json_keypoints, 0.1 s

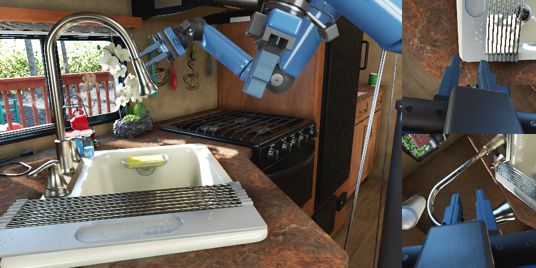R 417 -679 319, 90 -17 -41, -31 41 -86, 23. L 601 -194 275, 26 -26 -93, -78 -63 -4, 28. Camera 1082 91 339, -74 -62 -25, -64 77 -2
{"right": {"points": [309.6, -659.2, 368.2, 424.1, -687.8, 337.6, 410.7, -670.2, 301.0]}, "left": {"points": [570.2, -162.6, 386.8, 582.7, -209.5, 274.4, 620.2, -179.1, 276.3]}}

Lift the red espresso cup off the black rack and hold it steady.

{"right": {"points": [313.9, -694.1, 364.1, 425.8, -734.3, 337.3, 416.8, -712.6, 301.5]}, "left": {"points": [563.9, -170.5, 390.3, 576.9, -218.3, 278.4, 616.2, -190.2, 281.4]}}
